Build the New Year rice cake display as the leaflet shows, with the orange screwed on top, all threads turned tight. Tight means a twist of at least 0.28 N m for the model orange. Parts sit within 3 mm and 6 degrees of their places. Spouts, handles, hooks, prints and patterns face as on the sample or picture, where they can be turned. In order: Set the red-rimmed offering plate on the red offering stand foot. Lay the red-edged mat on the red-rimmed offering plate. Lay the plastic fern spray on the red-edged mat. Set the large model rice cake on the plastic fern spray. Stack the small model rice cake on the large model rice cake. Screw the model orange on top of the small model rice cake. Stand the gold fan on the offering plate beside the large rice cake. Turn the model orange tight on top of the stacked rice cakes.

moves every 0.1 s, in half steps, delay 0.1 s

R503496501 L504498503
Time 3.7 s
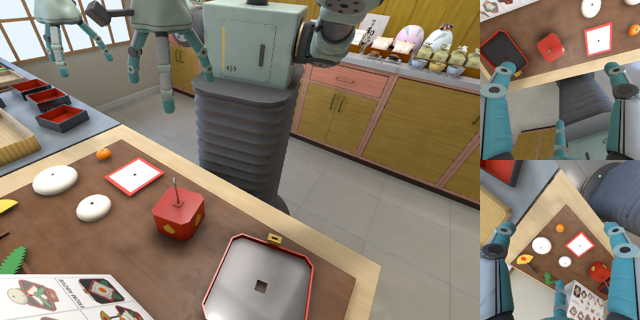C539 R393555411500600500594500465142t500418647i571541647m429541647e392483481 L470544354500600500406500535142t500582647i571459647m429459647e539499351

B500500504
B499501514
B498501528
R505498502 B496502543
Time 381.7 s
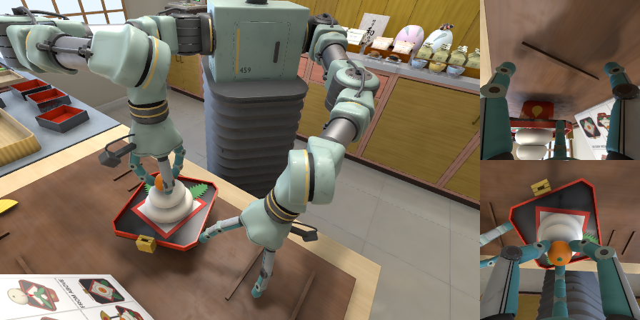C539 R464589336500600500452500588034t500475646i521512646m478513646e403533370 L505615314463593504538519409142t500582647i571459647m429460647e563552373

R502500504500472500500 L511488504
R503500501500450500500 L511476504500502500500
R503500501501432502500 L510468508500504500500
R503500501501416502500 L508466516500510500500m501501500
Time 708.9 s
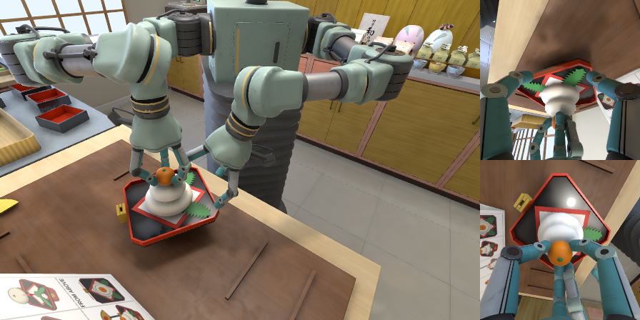C539 R463589341500600500575500566033t500476646i522512646m479511645e401541371 L486596342459591498550521416094t500555647i548473647m452472647e575541373

R503502501 L496512502
L498516501
R502504504 L498518501m499502500
R502506504t501534480i463470467m532484478 L499520503
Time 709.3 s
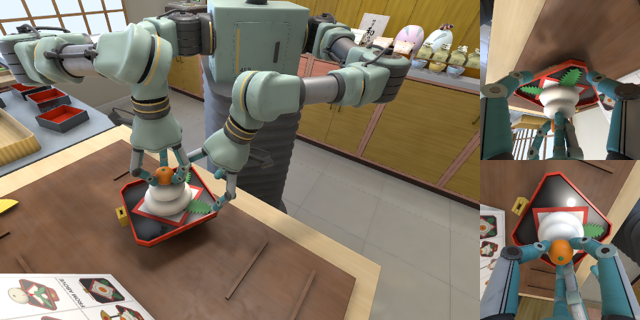C539 R464589341499600500575501566033t500476646i525510646m481513645e402541371 L485597342458591498550521416094t500555647i548473647m453470646e574542373

L499522503m499504501
R501508502 L496524502
L496526502m501505502
L496528502m501506502
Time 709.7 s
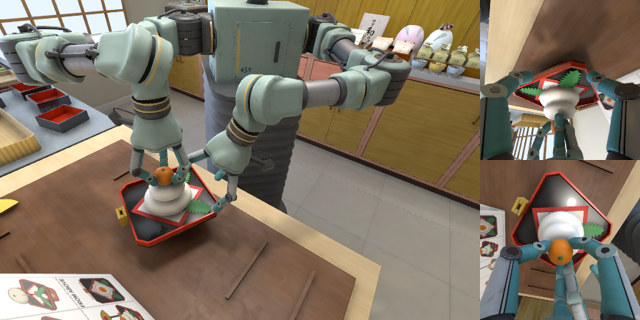C539 R464589341499600500575501566033t500475646i525509646m482512645e402541371 L485598342456590497549521416096t500555647i548473647m451469645e575544373

Rt501535480i462472468m531483479 Lm502507503
hold
Lm504509503
L496522502503498488500m505510503
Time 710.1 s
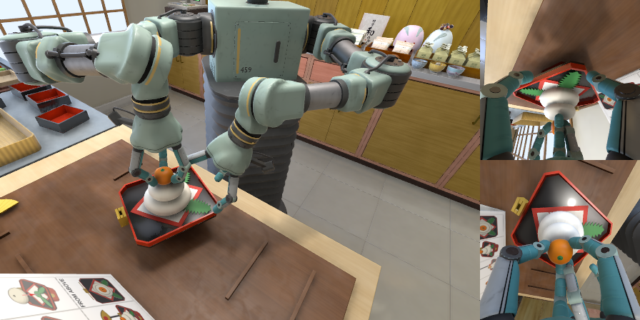C539 R463589341499600500575501566033t500475646i525509646m482512645e402541371 L485599342454589497549522416097t500555647i548473647m449468645e576545373

hold
Rt501536480i461473468m530483479 Lm506511504
R503508503501502497500t501536480 Lm507512504
R503508503501508497500t501536479i461474467m529482479 L496524502m508513504
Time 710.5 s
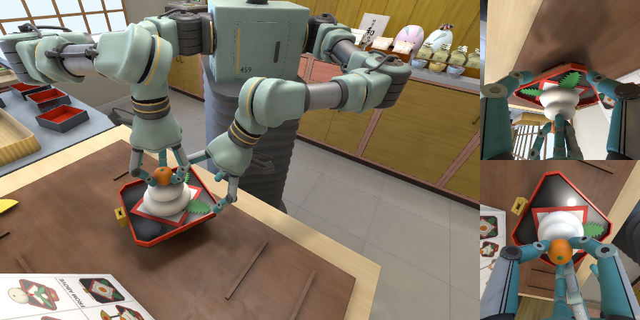C539 R463589341499600499575501566033t500474646i525509646m482512645e402541371 L485599342454589497549522416098t500555647i548473647m448469646e576545373

R503508503499520498500t501536479 L495526503m509513503
R503508503499534498500t501536479i460475468 L495528503m510514503
R502508504501548497500t501536479m528481479 L496530502m510514502
R502508504501558497500t502536479i458477468 Lm511515502
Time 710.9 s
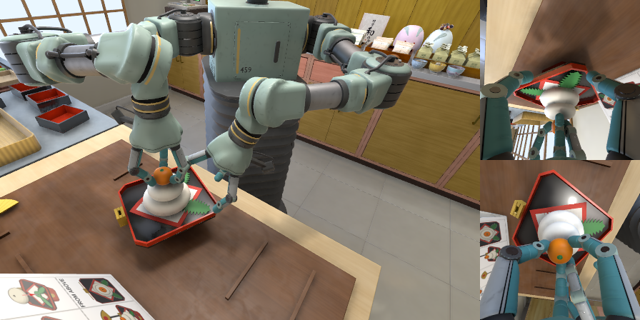C539 R463589341499600499583502556033t500474646i527506645m484512644e401541371 L485599342454589497549522415097t500555647i548473647m448469647e576546373

R500508504501566497500t502537479i457479468m525479480 Lm512516502
R501506506501568497500t502537479i455482468m523477480 Lm513515501
R502506508501562497500t502537479m520476481 Lm513514501
R502506504501550497500t502536479i452485468m519474480 L495500503m500496499
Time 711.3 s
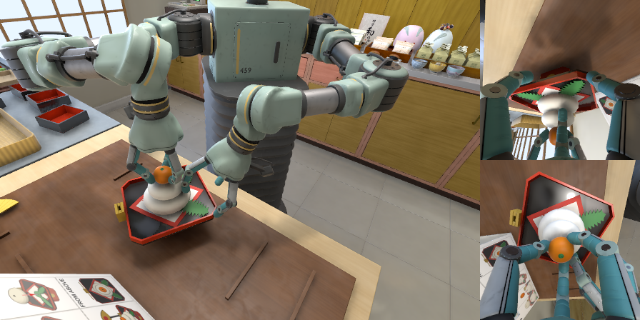C539 R463590340499600499597501525034t500475646i531504645m489515644e402543371 L485603342457590498550522416088t500555647i548473647m458483648e575547373

R503506505501538497500t502536479m519473480 Lm494490499
R504506505499530498500t502536479i452485468m519473480 Lm491491499
R503506503499526498500t502536479m519472480 Lm491490499
R503506503499524498500t502536479i452485468 Lm491489499
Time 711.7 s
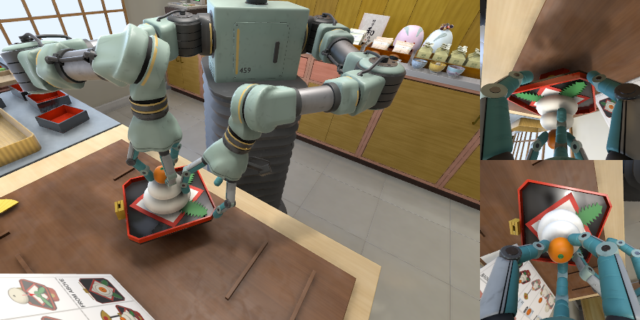C539 R463590341499600500600501504033t500474646i529505645m486513644e402544371 L485603342459591498551521416089t500555647i548473647m458480647e573545373

R503506501499528498500t502536479m520472479 Lm490488499
R503506501499536498500t503536479i452486468m520471479 Lm489488499
R504506500497536499500t503536479m520471478 Lm489487499
Rt503536479i451486467m520470478 Lm488486499
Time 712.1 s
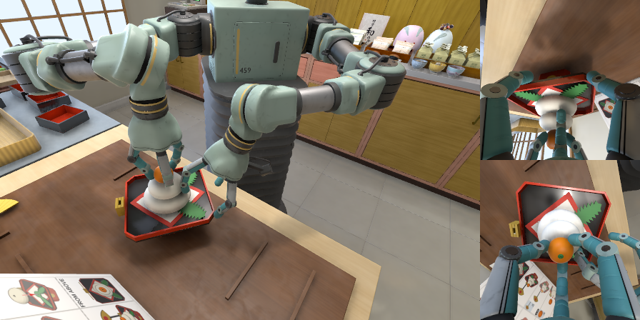C539 R463590341499600500599501490033t500474646i529505645m487513644e402545371 L485603342460591498551521417090t500555647i548473647m456478646e573545373

Rt503536479i451487467 Lm488486499
R504506498498508496500t503536479m520469477 Lm488485499
Rt503536479i451488467m520469477 Lm488484499
Rt503536479i451488467m520469477 Lm487483498
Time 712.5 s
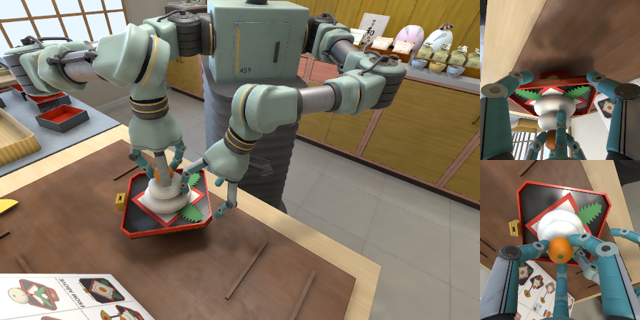C539 R463590341499600500598501483033t500474646i529506645m486512644e402546371 L486603342460591497552521417091t500555647i548473647m455477646e573545373

R505506497497504499500t503536479i451488467 Lm487482498
Rt503536479m521468476
Rt503537479i451487467 Lm487481497
Rt503537479i451487466 Lm487480497
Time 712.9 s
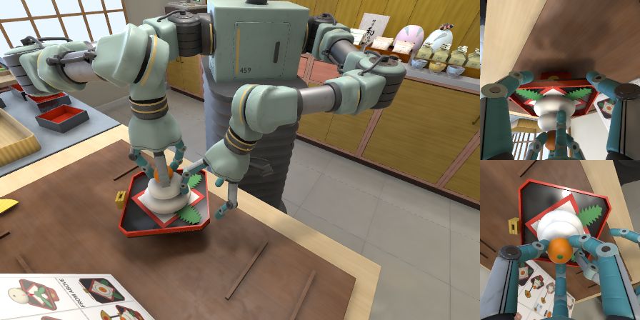C539 R463590341499600500598501482033t500474646i527507645m484511644e402546371 L486603341460592497552520417092t500555647i548473647m453477647e573545373

Rt503537479 Lm487479497
Rt503537478 Lm487479497
Rt500537479i456482469m534480471 Lm487478497
hold
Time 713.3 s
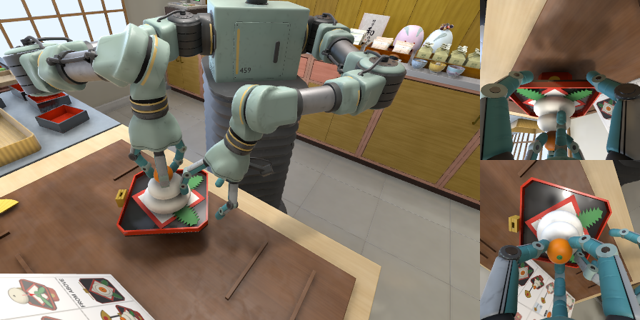C539 R463590341499600500598501482033t500473646i526508645m482510644e402546371 L486603341460592497553520418093t500555647i548473647m453476647e573545373

Lt500502500i502499500m485476496
R505504497497496499500 L498494510t500511500i509494500m476471493
R505502497497486499500 L504494509t500518500i516490500m467466489
R508500498497478499500 L510490508t500522500i521488500m459462483
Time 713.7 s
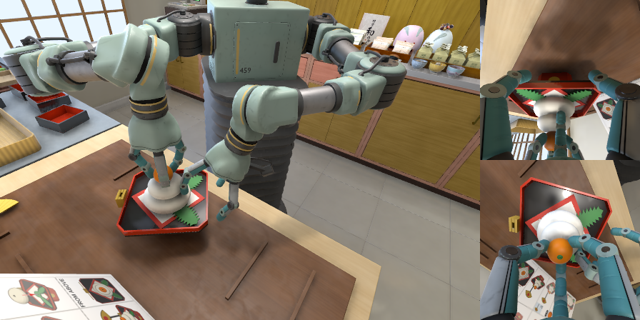C539 R462590341499600500598501482033t500474646i527507645m484511644e402546371 L487603341460592497553520418103t500561647i553470647m451473647e574545373

R508498498498472496500 L512486508t500514500m460464480
R513496499498468496500 L516474506t500509500
R514496498498466496500 L520466504t500505500m466471477
R517496499497460497500 L525458502t500502499m467474476
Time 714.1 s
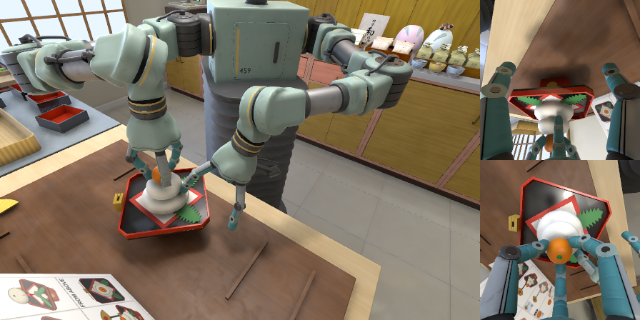C539 R462589341499600501600501497033t500473646i526507645m484511644e401545371 L491603341461592498553520417141t500581647i571459647m440460650e576545373

R520496500497454499500 L530458499m467475476
R518496501497446499500 L539468498m491498495
R516496501499440498500t500534481i458480470 L542472496m506508507
R513496500499436498500t500528486i464482478m529481478 L541478494m517517515
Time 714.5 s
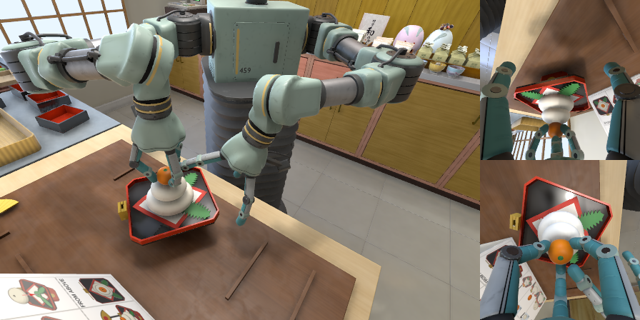C539 R465589341499600500597501523033t500475646i525511646m482512645e403544370 L495597340460591498551520416142t500582646i571459647m411439631e581542374

R513496500500432500500i465480477m531482477 L536486497m515517513
R513496500500432500500t500532483i462477473m535481473 L530490497m510512507
R514496502500430500500t500535480i460475468m539479468 L524494500
R512496503498434501500m539480468
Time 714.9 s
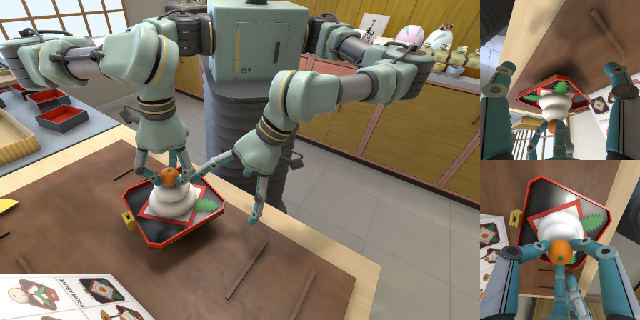C539 R467589340500600500583500556033t500475646i523512646m480511645e404542369 L501595339459591498551521416142t500582646i571459647m427457646e586540375

R512496503498436501500t500534480m539480468
R511496504498444501500i460474468 L503498503
R510496502500450500500
R505496502500464500500
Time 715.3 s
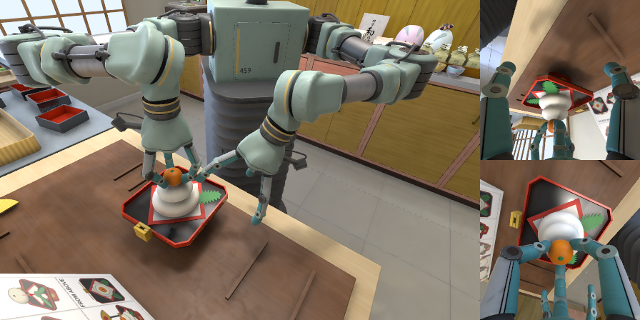C539 R468589340500600499559501581033t500476646i524511646m481512645e405540368 L502595339459591498551521416142t500582646i571459647m429459646e588540375

R505496502500474500500
hold
hold
Ri460474468m539480468
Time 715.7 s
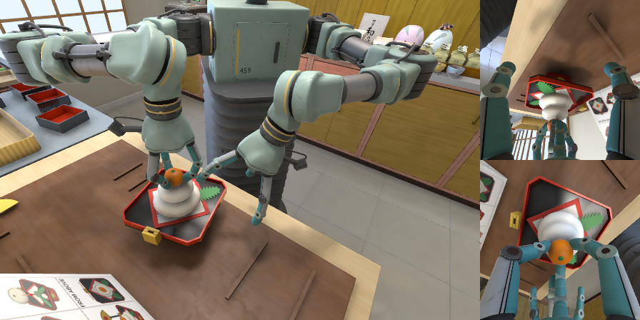C539 R469589340500600500547501588033t500476646i524511646m481512645e405539368 L502595339459591498551521416142t500582646i571459647m429459646e588540375

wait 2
L512506501500506500500
R502498504500502500500 L522516499499514498500
R502500504500504500500t499534481i461473468m540481468 L536530497498524496500
R502502504500506500500 L545540497498532496500
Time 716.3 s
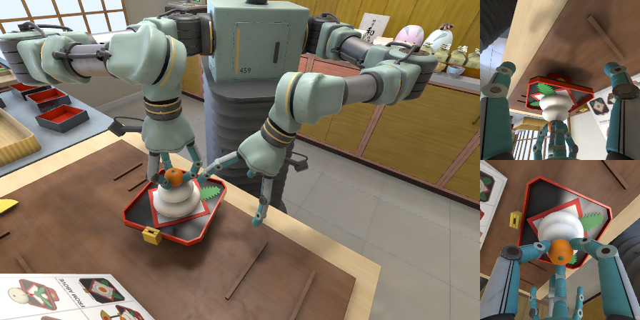C539 R469589340500600499547501588033t500476646i524511646m481512645e405539368 L503596339460591499549520415142t500582646i571459647m429459646e588541375

L551548496500536496500
L555550494500538496500
L553550495499538498500
L549550497499536498500
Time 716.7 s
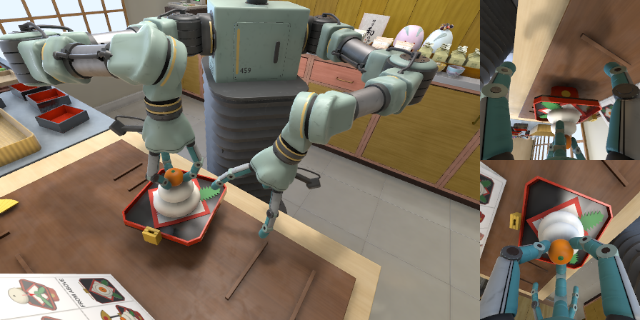C539 R469589340500600499549501587033t500475646i525510646m483513645e405539368 L511604338462592506532519407142t500582646i571459647m429459646e590544376

L537550503500528500500
L520546506500520500500
L505536511
L492522512
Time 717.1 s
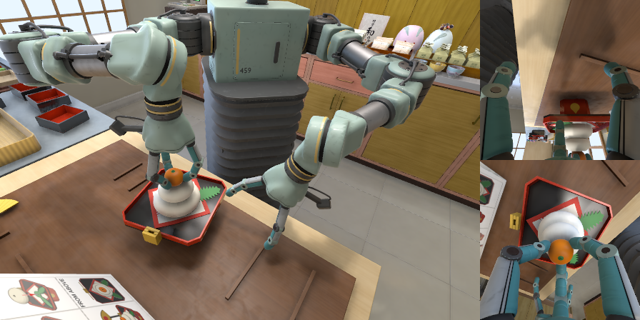C539 R469589340500600499550501587033t500475646i525510646m483513645e405539368 L517612338464593512516519403142t500582646i571459647m429459646e591548376

L491508509
hold
hold
hold
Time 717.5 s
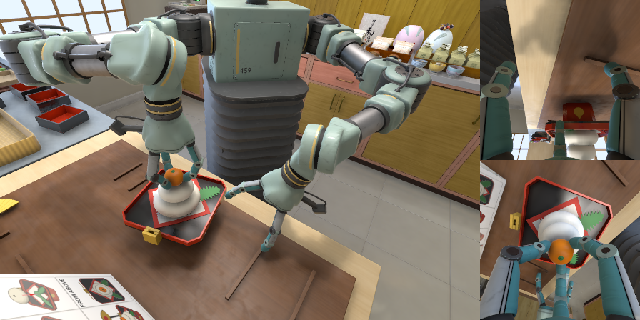C539 R469589340500600499550501587033t500475646i525510646m483513645e405539368 L516615339464592513514519403142t500582646i571459647m429459646e591550376

R499500503500502500500t499526487i467479479m531484478
R499498503t500509497i488491496m512494495
R499498503500506500500t500499500i500500501m499500500
R499498503t500498500i501501500m499501500
R499496503499506498500t500497500i502501500m498501500
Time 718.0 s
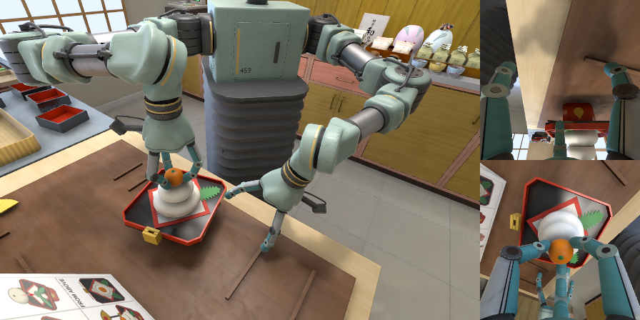C539 R469589340500600499551501586036t500474646i527510647m482513645e405539368 L516615339464592513514519403142t500582646i571459647m429459646e591550376

R499496503499506498500t500497499i503502499m497502499
R499494503t500493500i505505500m491504501 L502498504
R499496503500504500500i503505500m489504501
Ri500504500m493502501 L502498504
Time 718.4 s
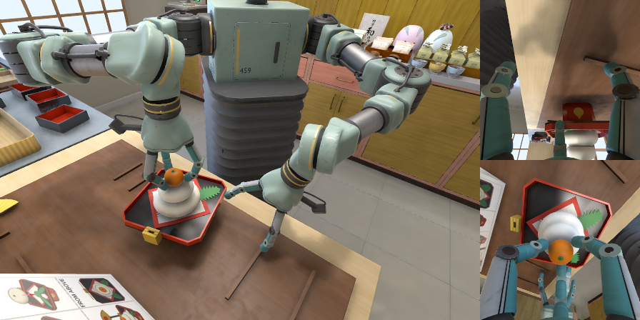C539 R469589340500600499554500584045t500469646i530513646m477516645e405540368 L516615339464593513514519403142t500582646i571459647m429459646e591550376

Ri499502500
hold
Rm500499500
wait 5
R502496504500518500500
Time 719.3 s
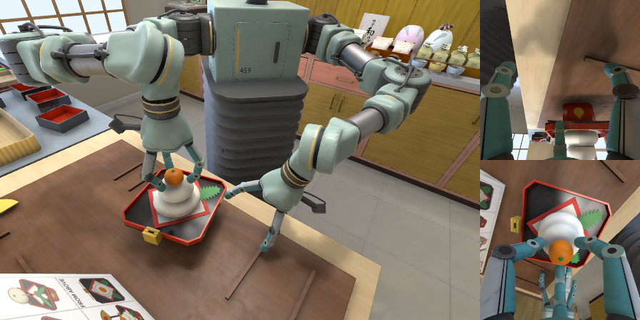C539 R468589340500600499554500584053t500465646i530517646m470517646e405539369 L516615339464593513514519403142t500582646i571459647m429459646e591550376

R501496506500540500500
R499496507500570500500
R501496506500592500500
R500496504500608500500
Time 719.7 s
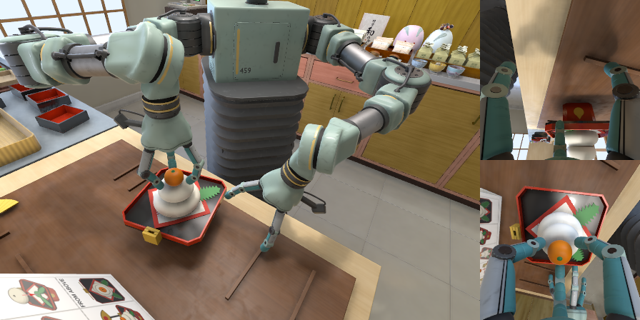C539 R468589341500600500573500569053t500465646i530517646m470517646e405540369 L516615339464593513514519403142t500582646i571459647m429459646e591550376

R503496503500614500500
R503498503500618500500
R503498503499614498500
R502498504499600498500
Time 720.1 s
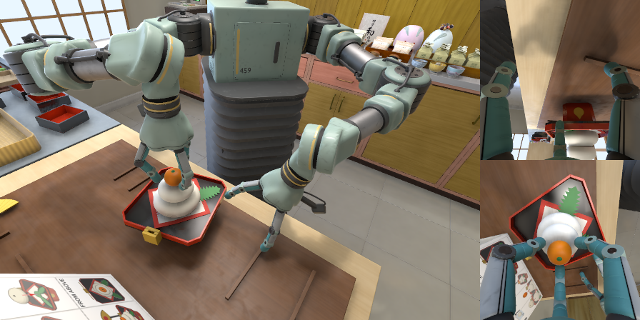C539 R468589341500600500599500513053t500465646i530517646m470517646e405544368 L516615339464593513514519403142t500582646i571459647m429459646e591550376

R501498502499578498500
R501496502500548500500
R503496501500524500500
R503496503
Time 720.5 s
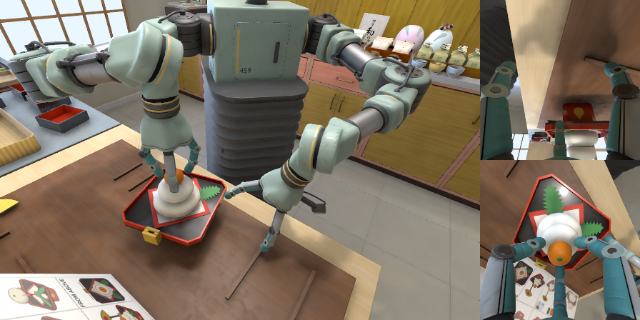C539 R468589341500600499596500471053t500465646i530517646m470517646e406547368 L516615339464593513514519403142t500582646i571459647m429459646e591550376

hold
R502498504
hold
Rt500504500i496498500m504498500
hold
Rt500504500i496498500
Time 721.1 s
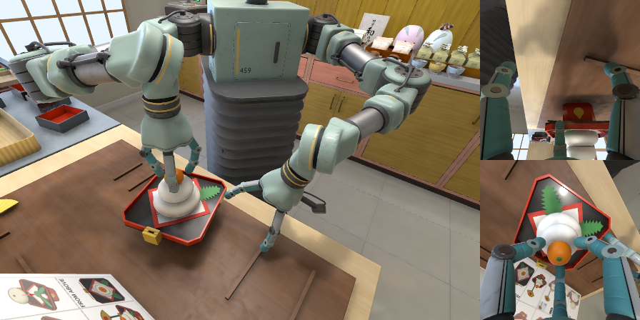C539 R469589341500600499595499469052t500466646i530517646m471517646e406547368 L516615339464593513514519403142t500582646i571459647m429459646e591550376

Rt500504500i496498500m504498500
Rt500504500i496498500
Rt500504500i496498500m504498500
Rt500504500i496498500m504498500
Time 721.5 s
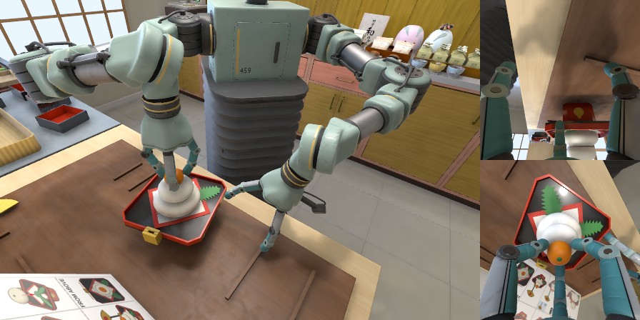C539 R469589341500600499595499469041t500472646i525514646m475514646e406547368 L516615339464593513514519403142t500582646i571459647m429459646e591550376

Rt500499500i496498500m499500500
Rt500506498i493496497m507495497
Rt500520492i477486487m524486487
Rt500526487i470483480m532482480
